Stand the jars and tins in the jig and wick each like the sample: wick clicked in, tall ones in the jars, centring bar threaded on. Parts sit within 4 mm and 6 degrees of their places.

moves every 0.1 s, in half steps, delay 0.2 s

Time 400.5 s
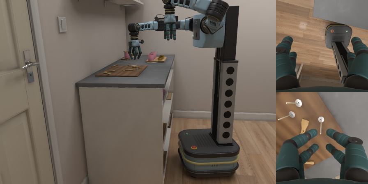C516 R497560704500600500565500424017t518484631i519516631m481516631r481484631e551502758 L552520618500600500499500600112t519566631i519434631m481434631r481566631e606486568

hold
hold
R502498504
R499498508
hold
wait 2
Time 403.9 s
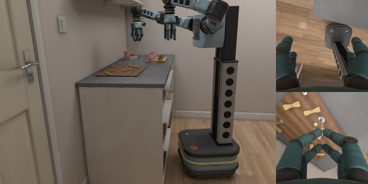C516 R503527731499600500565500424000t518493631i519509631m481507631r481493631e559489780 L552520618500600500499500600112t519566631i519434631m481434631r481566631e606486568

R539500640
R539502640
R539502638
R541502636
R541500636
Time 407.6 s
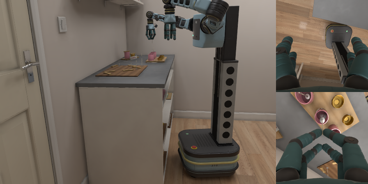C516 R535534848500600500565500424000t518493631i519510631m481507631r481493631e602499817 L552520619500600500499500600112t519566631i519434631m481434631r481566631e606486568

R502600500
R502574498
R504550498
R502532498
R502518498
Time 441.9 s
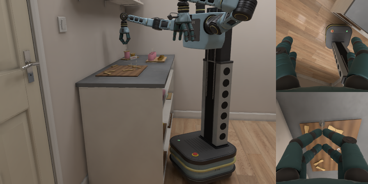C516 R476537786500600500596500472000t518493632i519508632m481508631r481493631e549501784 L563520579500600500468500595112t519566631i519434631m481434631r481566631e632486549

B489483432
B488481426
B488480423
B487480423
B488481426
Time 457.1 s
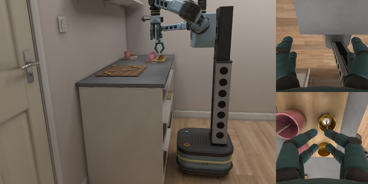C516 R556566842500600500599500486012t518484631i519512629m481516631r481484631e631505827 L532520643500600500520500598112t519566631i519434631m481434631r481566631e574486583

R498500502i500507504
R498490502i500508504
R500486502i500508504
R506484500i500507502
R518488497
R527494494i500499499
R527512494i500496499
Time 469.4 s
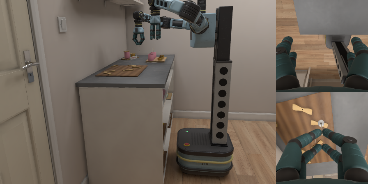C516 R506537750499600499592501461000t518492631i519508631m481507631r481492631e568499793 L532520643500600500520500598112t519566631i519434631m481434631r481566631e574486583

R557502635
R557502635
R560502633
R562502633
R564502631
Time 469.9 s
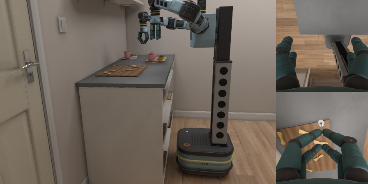C516 R516537777499600499592501461000t518492631i519508631m481507631r481492631e583501812 L532520643500600500520500598112t519566631i519434631m481434631r481566631e574486583

R566502630
R566500628
R568500628
R568500626
R570500626
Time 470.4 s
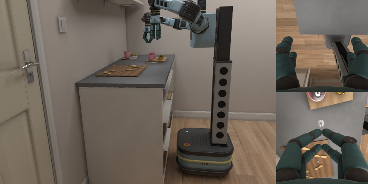C516 R527537802499600499592500461000t518492631i519508631m481507631r481492631e601502822 L532520643500600500520500598112t519566631i519434631m481434631r481566631e574486583

R570500624
R573500622
R573500622
R575500622
R575500622
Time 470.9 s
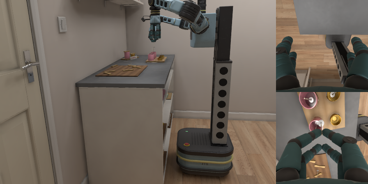C516 R542537831499600499592500461000t518492631i519508631m481507631r481492631e616502826 L532520644500600500520500598112t519566631i519434631m481434631r481566631e574486583

R573500620
R571498616
R562498599
R548498576
R530498547
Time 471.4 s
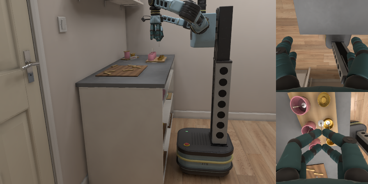C516 R557538856499600499592500461000t518492631i519508631m481507631r481492631e625502827 L532520644500600500520500598112t519566631i519434631m481434631r481566631e574486583

R514498523
R506498506
hold
hold
hold
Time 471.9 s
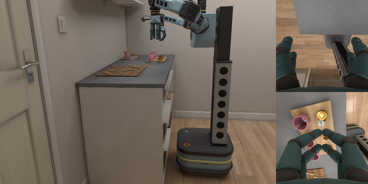C516 R563538867500600499592500461000t518492631i519508631m481507631r481492631e625502827 L532520644500600500520500598112t519566631i519434631m481434631r481566631e574486583

hold
R500498496
R500498494
hold
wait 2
R502514496
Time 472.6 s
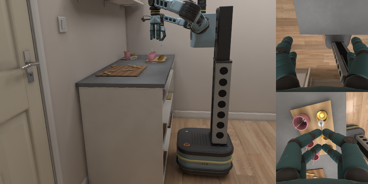C516 R563538867500600500592500461000t518492631i519508631m481507631r481492631e626502827 L532520644500600500520500598112t519566631i519434631m481434631r481566631e574486583

R502534496
R504570496
R504600496
R504620496
R504622496
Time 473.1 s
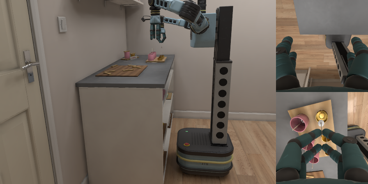C516 R563545866500600500592500461000t518492631i519508631m481507631r481492631e627503827 L532520644500600500520500598112t519566631i519434631m481434631r481566631e574486583

R502600496
R502574496r500501500
R502550498
R502532498
R502518498
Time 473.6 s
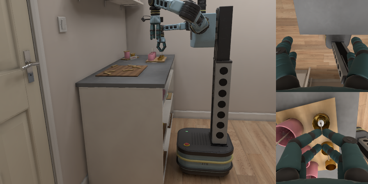C516 R563566866500600500592500461000t518492631i519508631m481507631r481492631e629505827 L532520644500600500520500598112t519566631i519434631m481434631r481566631e574486583

hold
hold
hold
hold
Rt500501500i500499500
Rt500499500i500499500r500499500
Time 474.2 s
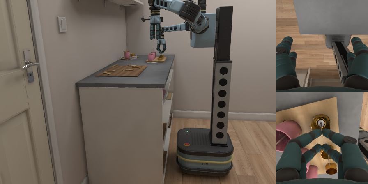C516 R563569866500600500592500461000t518492631i519508631m481507631r481492631e629506827 L532520644500600500520500598112t519566631i519434631m481434631r481566631e574486583

Rt500498500i500502500m500502500r500498500
Rt500495500i500504500m500505500r500495500
Rt500493500i500508500m500508500r500493500
Rm500507500
Rr500496500
Rm500503500
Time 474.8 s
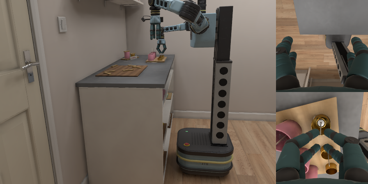C516 R563569866500600500592500461011t518486631i519513632m481512631r481487631e629506827 L532520644500600500520500598112t519566631i519434631m481434631r481566631e574486583

R500492498
R502480498
R498468500
R494464502
R483468507
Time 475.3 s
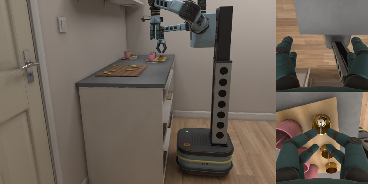C516 R563568866500600500592500461016t518484631i519516632m481516631r481484631e629506827 L532520644500600500520500598112t519566631i519434631m481434631r481566631e574486583

R475480510
R477490510
R483496507
hold
hold
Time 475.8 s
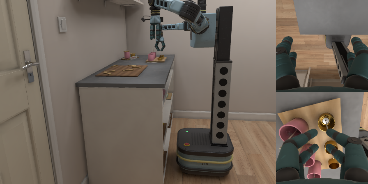C516 R559563868500600499592500461016t518484631i519516632m481516631r481484631e625506827 L532520644500600500520500598112t519566631i519434631m481434631r481566631e574486583

R502498498
hold
hold
R502502498
R502504496
R502506496
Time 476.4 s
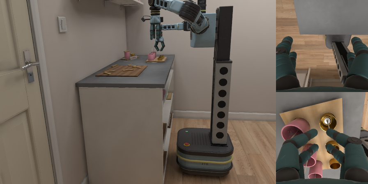C516 R559563868500600500592500461016t518484631i519516632m481516631r481484631e624506827 L532520644500600500520500598112t519566631i519434631m481434631r481566631e574486583

R502506496
R502508496
R504510496
R506512496
R506514498i500501500
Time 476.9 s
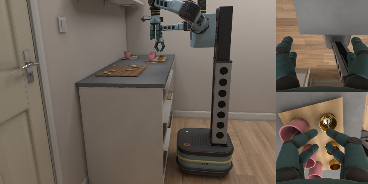C516 R559565868500600500592500461016t518484631i519516631m481516631r481484631e624507827 L532520644500600500520500598112t519566631i519434631m481434631r481566631e574486583

R504514498
R502512500
Ri500505502
Ri500506503
R498500502i500507503
R498490504i500508503
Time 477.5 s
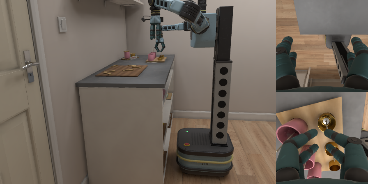C516 R559566867500600500592500461012t518484631i519512629m481516631r481484631e624507827 L532520643500600500520500598112t519566631i519434631m481434631r481566631e574486583

R500484502i500508503
R506482498i500506503
R517486493i500501501
R525494488i500497499
R525512490
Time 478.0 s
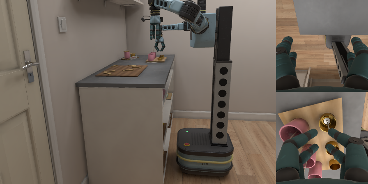C516 R559564868500600500592500461019t518484631i519520632m481516631r481484631e624507827 L532520644500600500520500598112t519566631i519434631m481434631r481566631e574486583

R517528493i500497499
R508536497
R504532498
R502522496
hold
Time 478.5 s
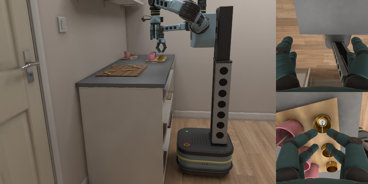C516 R562568866500600500592500461017t518484631i519517631m481516631r481484631e628506827 L532520644500600500520500598112t519566631i519434631m481434631r481566631e574486583

hold
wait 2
R502498500t500505500i500494500m500496500r500505500
hold
Rm500496500
Rt500505500i500494500m500496500r500505500
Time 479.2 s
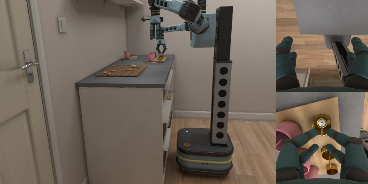C516 R562570866500600500592500461015t518485631i519516631m481516631r481485631e628506827 L532520644500600500520500598112t519566631i519434631m481434631r481566631e574486583

Rt500505500i500494500m500496500r500505500
Rt500505500i500494500m500496500r500505500
Ri500498499m500496500r500505500
Rt500499500i500499499m500496500
Rm500496500
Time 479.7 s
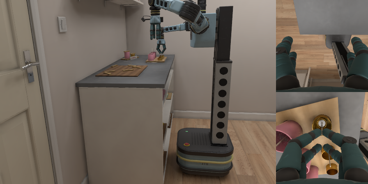C516 R563570866500600500592500461000t518492631i519508632m481510631r481492631e628506827 L532520644500600500520500598112t519566631i519434631m481434631r481566631e574486583

Rt500504498i500493497m500497498r500504498
Rt500506498m500496498r500505497
hold
R502496498i500494498
R502492498
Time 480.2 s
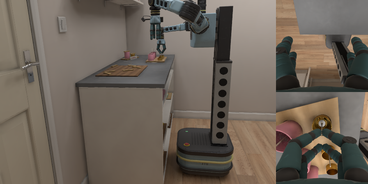C516 R562570866500600500592500461000t518492631i519507631m481508631r481495631e628506827 L532520644500600500520500598112t519566631i519434631m481434631r481566631e574486583

R502490498
hold
hold
hold
hold
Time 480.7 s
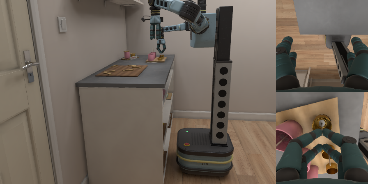C516 R563569866500600500592500461000t518493631i519508631m481508631r481495631e628506827 L532520644500600500520500598112t519566631i519434631m481434631r481566631e574486583

R500502498
R500506498
hold
hold
R502500498
hold
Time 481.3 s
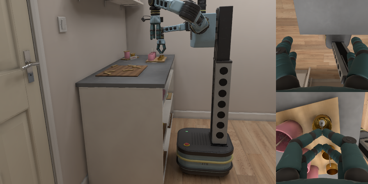C516 R562570866500600500592500461000t518493631i519508631m481508631r481495631e628506827 L532520644500600500520500598112t519566631i519434631m481434631r481566631e574486583

hold
Rt500502499i500497499m500498499r500502499
R502498498t500501500i500501500m500499500r500499500
Rt500498500i500502500m500502500r500498500
Rt500496500i500504500m500505500r500496500
Rt500491500i500508500m500508500r500492500
Ri500507499r500492500
